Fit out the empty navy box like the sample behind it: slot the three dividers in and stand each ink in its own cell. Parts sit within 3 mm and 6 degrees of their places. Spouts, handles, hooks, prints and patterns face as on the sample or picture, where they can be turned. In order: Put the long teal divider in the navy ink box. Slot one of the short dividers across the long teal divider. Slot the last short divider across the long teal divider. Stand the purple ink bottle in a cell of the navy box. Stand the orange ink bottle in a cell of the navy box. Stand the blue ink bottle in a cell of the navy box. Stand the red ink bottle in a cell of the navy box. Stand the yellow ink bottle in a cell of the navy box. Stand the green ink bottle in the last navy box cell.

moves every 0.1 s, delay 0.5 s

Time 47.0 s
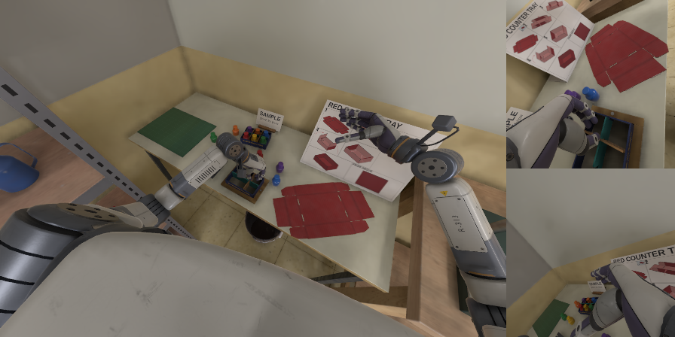C555 R565581347411529536536492593096t515488623i521606624m504606625r487607622l472604602e618604234 L501653348488599497405488472015t515468624i524438625m506438625r490460566l479461560e422620295

hold
L498504499
L498497499t501499500
L499489500e500500501
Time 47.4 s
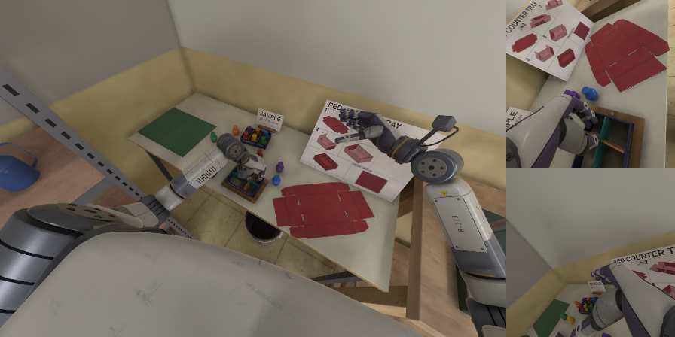C554 R565581347411529536536492593096t515488623i521606624m504606625r487607622l472604602e618604234 L501653348488599497405488472015t515469624i524438625m506438625r490460566l479461560e422620295

L498481501500500499500e500498502
L489474503502495499500
L477472507505490500500
L463479511506486500500
L455490514507484500500
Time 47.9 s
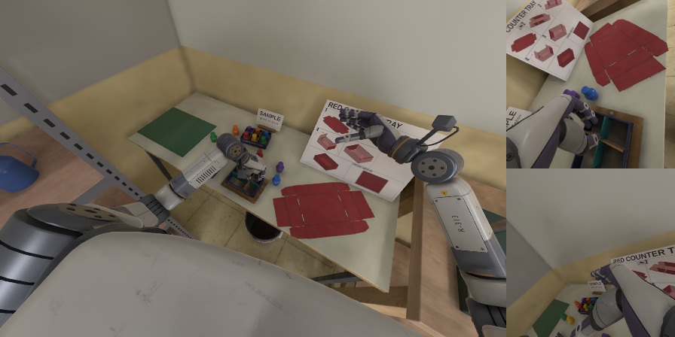C555 R565581347411529536536492593096t515488623i521606624m504606625r487607622l472604602e618604233 L500652347488599497405487473014t515468624i524438625m506438625r490460566l479461560e422620294

L450497516507483500500
L449500516507484500500
L450500516507484500500e473495475
L450500515507484500500e477495474
